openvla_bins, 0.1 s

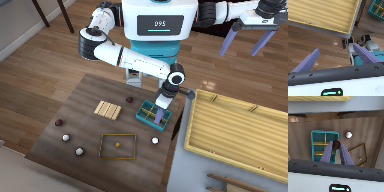R 71 107 712, -17 72 68, -49 54 -69, 27. L 404 -189 645, -2 55 84, -100 2 -4, 128. Base. Camera 735, 2 -55 -84

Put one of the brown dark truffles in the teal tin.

130 129 130 127 126 127 50 128 128 128 128 128 128 255 128 128 128
